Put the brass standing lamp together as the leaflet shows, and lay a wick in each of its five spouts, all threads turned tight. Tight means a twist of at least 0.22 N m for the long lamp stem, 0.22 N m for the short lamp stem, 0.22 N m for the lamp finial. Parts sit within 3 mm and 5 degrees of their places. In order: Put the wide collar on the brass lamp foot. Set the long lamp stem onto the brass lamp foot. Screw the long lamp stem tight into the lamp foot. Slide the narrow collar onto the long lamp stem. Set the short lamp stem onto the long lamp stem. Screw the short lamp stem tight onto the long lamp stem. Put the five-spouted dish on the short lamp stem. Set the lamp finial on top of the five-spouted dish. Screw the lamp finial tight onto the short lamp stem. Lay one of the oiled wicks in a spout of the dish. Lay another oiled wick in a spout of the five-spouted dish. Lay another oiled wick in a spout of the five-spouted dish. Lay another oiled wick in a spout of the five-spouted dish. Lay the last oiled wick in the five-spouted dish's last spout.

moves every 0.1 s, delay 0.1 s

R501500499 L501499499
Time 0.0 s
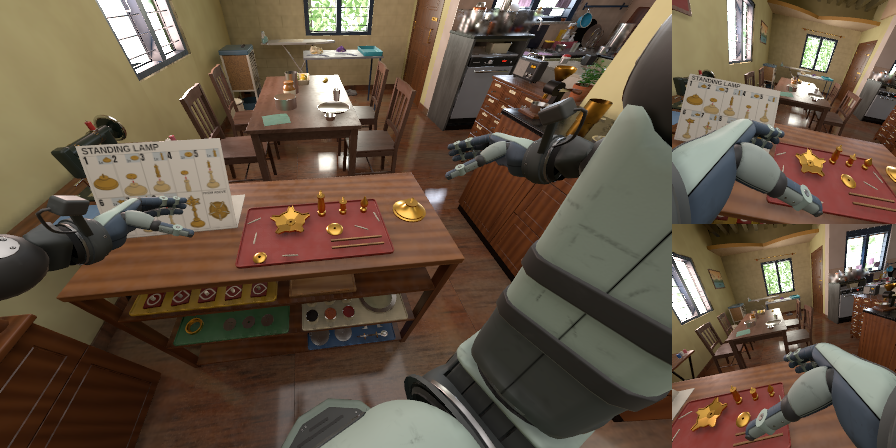C546 R552555342421553531537501593081t513490603i518589604m503590605r489590602e540504269 L430572323573551545553498415081t513510603i518411604m503411605r489410602e385543214 E473546

R501497499 L501497499
R501492499e499492501 L500491499e500492501
R500484499e500483501 L500484499e500484501
R501477499e500478501 L501477499e500478501
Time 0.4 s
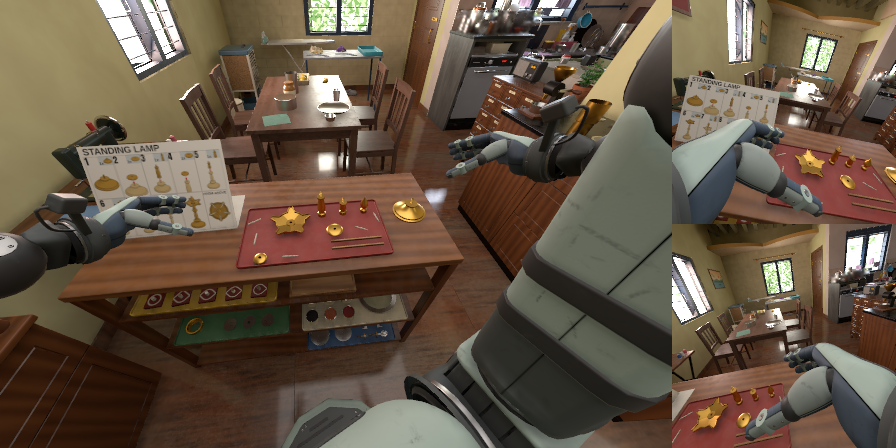C546 R552555342421554531537501593081t513490603i518589604m503590605r489590602e540505269 L430571323573551545553498415081t513510603i518411604m503411605r489410602e385544214 E473546

R501472498e498478499 L501473498e501477500
R501473498e498479499 L501473499e501477500
R500477499e499479500 L500477499e501478501
R500480499e500479501 L500480499e500479501
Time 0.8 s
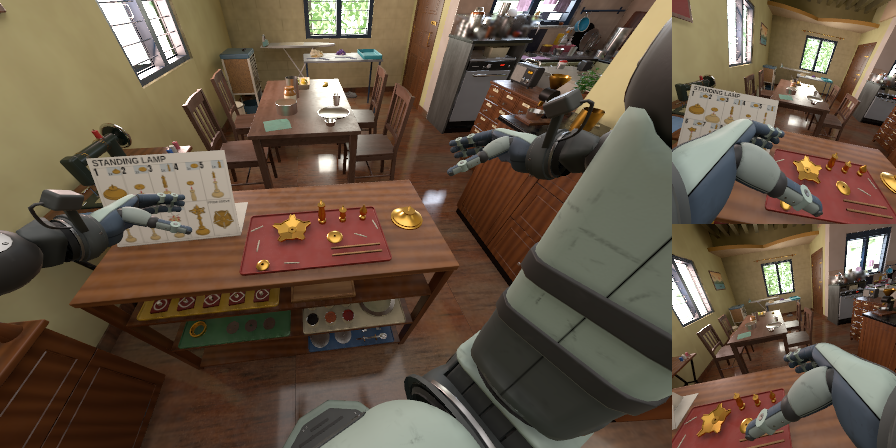C546 R552553341421554531537501593081t513490603i518589604m503590605r489590602e539505269 L430570323573551545553497415081t513510603i518411604m503411605r489410602e385543214 E473546

R500480499e500479501 L501479499e500479501
R501478499e500479501 L501478499e500479501
R501478499e500479501 L501478499e500479501
R501480499e501479502 L501480499e500480501
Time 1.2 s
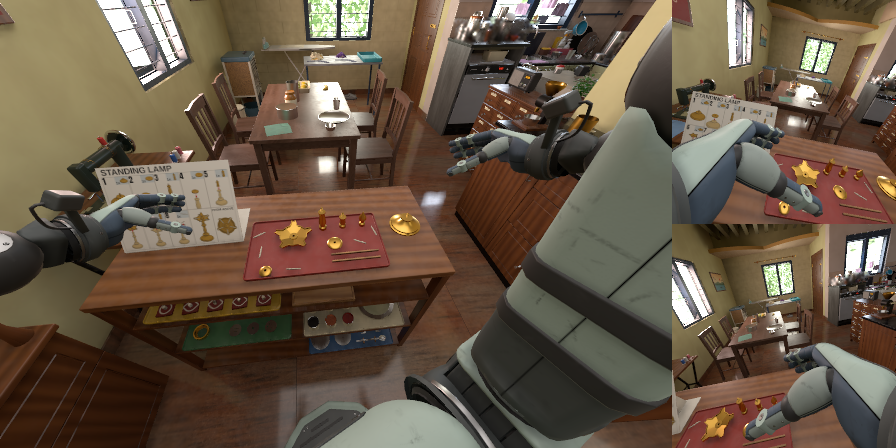C546 R552553342421554531537501593081t513490603i518589604m503590605r489590602e539505268 L430570323573551545553497415081t513510603i518411604m503411605r489410602e385543214 E473546

R501485499e502480504 L501485499e499482501
Re501487504 L500492499e499489501
L500498499
hold
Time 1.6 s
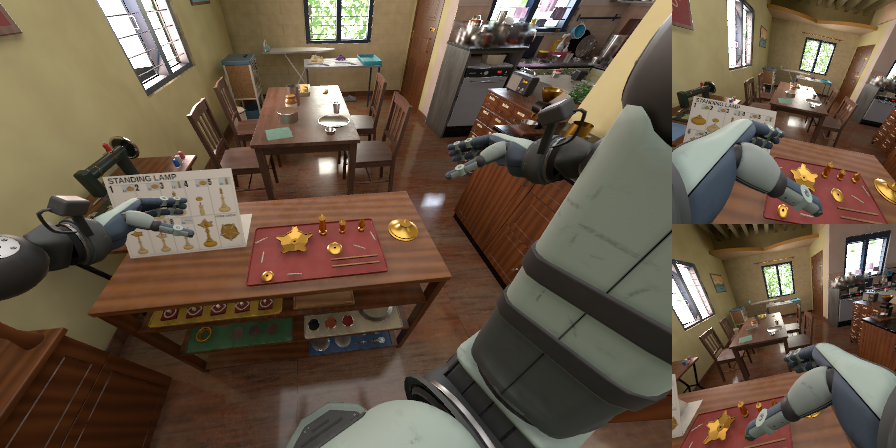C546 R552555342421553531537501593081t513490603i518589604m503590605r489590602e540504269 L430572323573551545553497415081t513510603i518411604m503411605r489410602e384543214 E473546

hold
hold
hold
B502496499
B506487497
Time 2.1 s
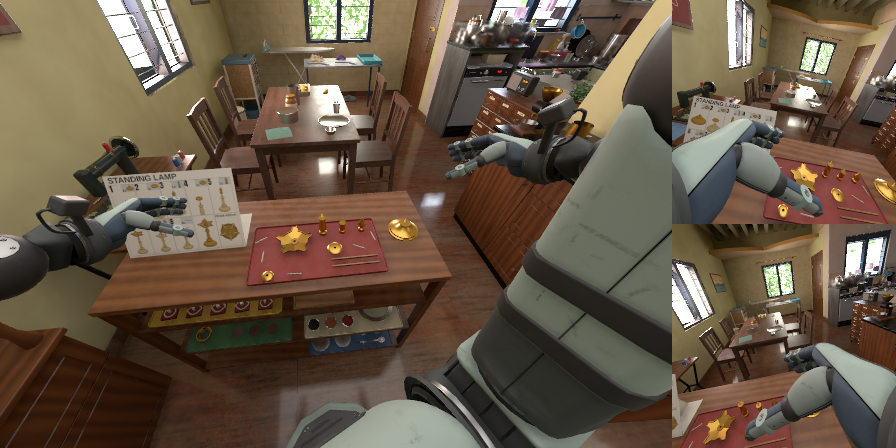C546 R552555342422554531537501593081t513490603i518589604m503590605r489590602e540504270 L430572323573551545553498415081t513510603i518411604m503411605r489410602e385543214 E473546

B511475495
R505502504 B515465493
B519456491
B522448489
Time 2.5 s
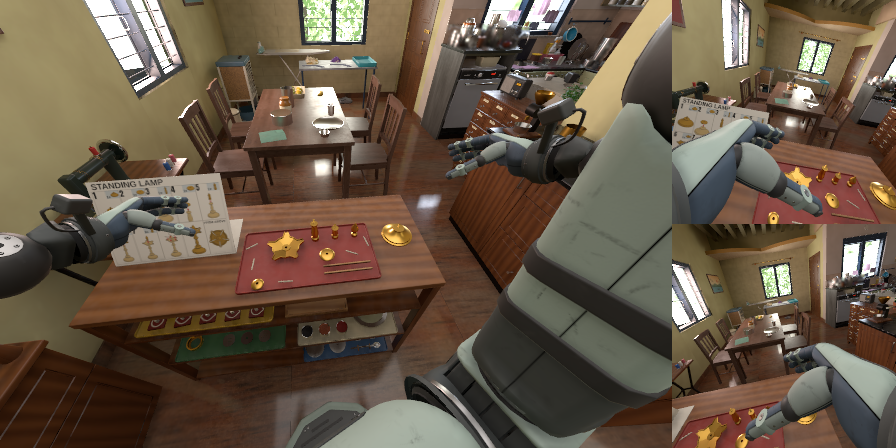C546 R553555342422554531537501593081t513490603i518589604m503590605r489590602e541504271 L431572324573551545553497415081t513510603i518411604m503411605r489410602e386543215 E473546

B525442488
B526440488
B526439487
B525441487
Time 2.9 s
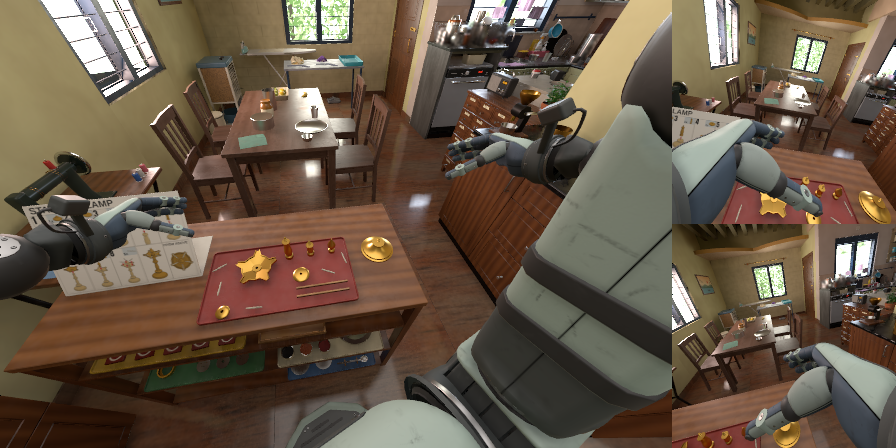C546 R552555342422554531537501593081t513490603i518589604m503590605r489590602e537504267 L430572323573551545553497415081t513510603i518411604m503411605r489410602e382543211 E473546

B524443488
B522449490
B519457491
B515465492
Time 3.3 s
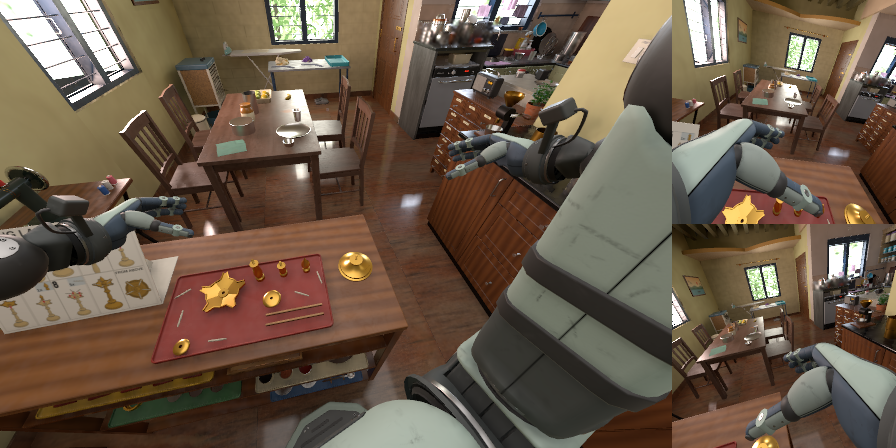C546 R552556341421553531537501593081t513490603i518589604m503590605r489590602e539504268 L430572323573552545553497415081t513510603i518411604m503411605r489410602e383543212 E473546

B511475495
B506487498
hold
hold
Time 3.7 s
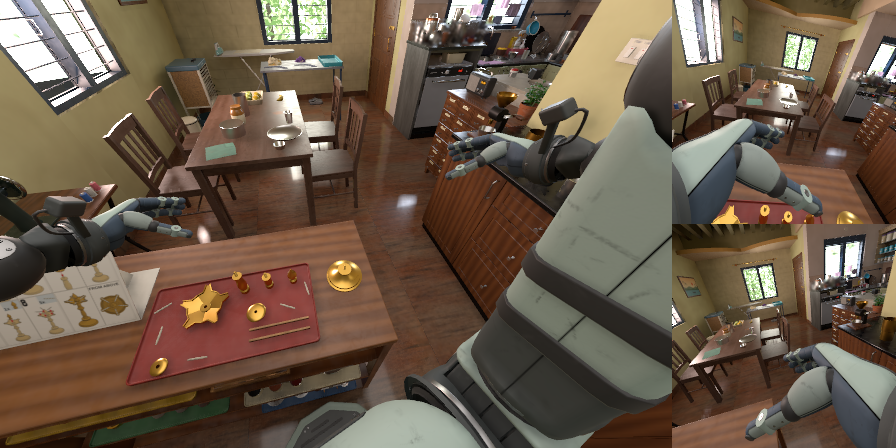C546 R552555341421553531537501593081t513490603i518589604m503590605r489590602e538504267 L430572322573551545553497416081t513510603i518411604m503411605r489410602e383543212 E473546

hold
hold
hold
hold
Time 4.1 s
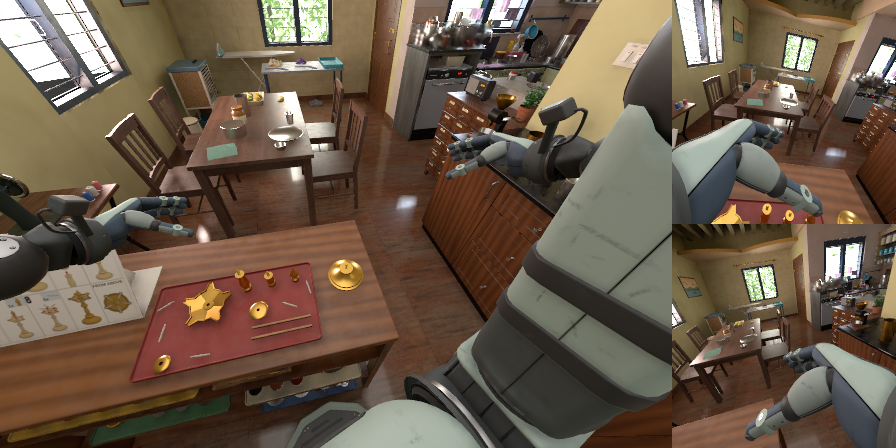C546 R552555342421554531537501593081t513490603i518589604m503590605r489590602e540504270 L430572323573551545553497415081t513510603i518411604m503411605r489410602e385543214 E473546

hold
hold
hold
hold
